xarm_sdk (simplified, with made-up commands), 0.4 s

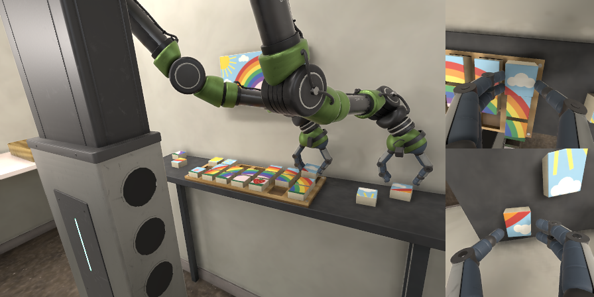R 508 -474 60, 10 -1 -99, 8 100 0, 53, tips 0 -35 145, 12 35 147, -12 34 146. L 488 -216 62, 16 11 -98, 0 -99 -11, 45, tips 0 32 145, 12 -30 147, -12 -30 147. Base. Camera -329 -454 408, 77 57 -29, 57 -82 -10
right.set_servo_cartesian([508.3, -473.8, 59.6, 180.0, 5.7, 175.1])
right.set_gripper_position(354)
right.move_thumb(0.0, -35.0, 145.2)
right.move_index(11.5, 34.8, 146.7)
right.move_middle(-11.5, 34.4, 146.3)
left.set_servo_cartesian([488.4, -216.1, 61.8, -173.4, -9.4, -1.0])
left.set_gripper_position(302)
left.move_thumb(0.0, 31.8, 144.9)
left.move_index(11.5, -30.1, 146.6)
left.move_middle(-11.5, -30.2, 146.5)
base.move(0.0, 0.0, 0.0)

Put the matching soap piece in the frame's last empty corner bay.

right.set_servo_cartesian([511.0, -475.3, 35.8, 179.8, 5.9, 174.9])
right.set_gripper_position(387)
right.move_thumb(0.0, -38.0, 145.2)
right.move_index(11.5, 36.8, 146.7)
right.move_middle(-11.5, 37.4, 146.3)
left.set_servo_cartesian([485.9, -219.2, 47.9, -173.6, -8.9, -0.9])
left.set_gripper_position(204)
left.move_thumb(0.0, 17.8, 142.2)
left.move_index(11.5, -19.0, 143.9)
left.move_middle(-11.5, -20.1, 144.6)
base.move(0.1, 0.0, 0.0)
